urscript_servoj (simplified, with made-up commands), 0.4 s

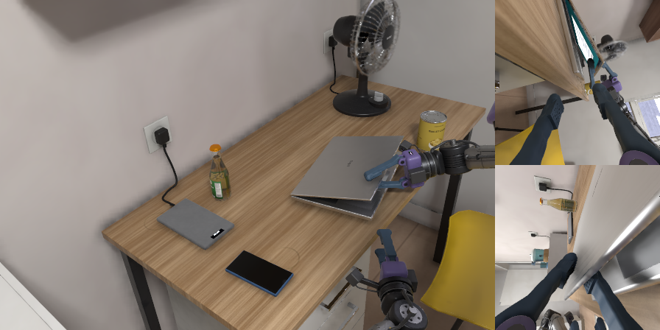R joints 83 83 -109 80 10 50 -16, 536 -476 60, 67 71 -20, -22 -6 -97, 4. L joints 57 -20 -104 69 -39 -47 16, 419 -345 8, 64 -77 0, 0 0 100, 44. Torso joints 11. Camera 80 354 743, 61 -56 -56, -71 -69 -8
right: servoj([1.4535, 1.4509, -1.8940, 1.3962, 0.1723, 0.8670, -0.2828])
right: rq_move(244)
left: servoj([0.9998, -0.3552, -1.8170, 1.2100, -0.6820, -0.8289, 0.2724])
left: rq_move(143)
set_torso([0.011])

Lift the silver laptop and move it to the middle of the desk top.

right: servoj([1.4679, 1.2771, -1.9191, 1.2144, 0.2882, 0.7807, -0.2963])
right: rq_move(255)
left: servoj([0.9988, -0.3551, -1.8177, 1.2084, -0.6847, -0.8278, 0.2748])
